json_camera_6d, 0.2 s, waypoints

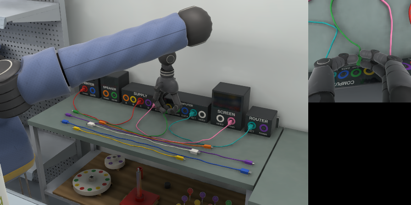R 58 44 1748, 2 90 44, -74 -28 61, 3, tips 0 -15 159, 15 9 160, -15 12 160. Base. Camera 824, -2 -91 -42
{"arm": {"position": [0.058, 0.044, 1.748], "rotation": [-0.667, 0.334, -0.666, -0.745, -0.281, 0.605], "gripper": 0.003, "thumb": [0.000, -0.015, 0.159], "index": [0.015, 0.009, 0.160], "middle": [-0.015, 0.012, 0.160]}, "base": [0.000, 0.000, 0.000]}

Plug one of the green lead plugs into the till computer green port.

{"arm": {"position": [0.058, 0.034, 1.721], "rotation": [-0.528, 0.347, -0.775, -0.849, -0.216, 0.482], "gripper": 0.000, "thumb": [0.000, 0.008, 0.143], "index": [0.015, -0.009, 0.148], "middle": [-0.015, -0.009, 0.148]}, "base": [0.000, 0.000, -0.001]}
